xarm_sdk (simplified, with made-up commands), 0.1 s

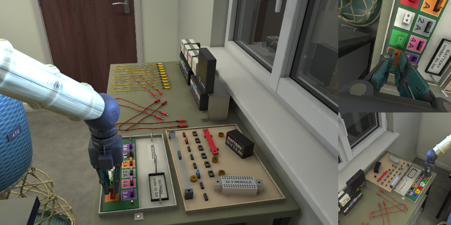R 550 -96 64, 0 0 -100, 95 31 0, 12. Base. Camera 804 -604 620, -15 84 -51, 98 18 0
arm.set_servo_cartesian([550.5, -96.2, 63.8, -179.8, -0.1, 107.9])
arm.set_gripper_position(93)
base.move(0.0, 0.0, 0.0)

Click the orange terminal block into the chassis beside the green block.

arm.set_servo_cartesian([550.0, -95.9, 62.2, -179.8, -0.1, 107.9])
arm.set_gripper_position(3)
base.move(0.1, 0.0, 0.0)
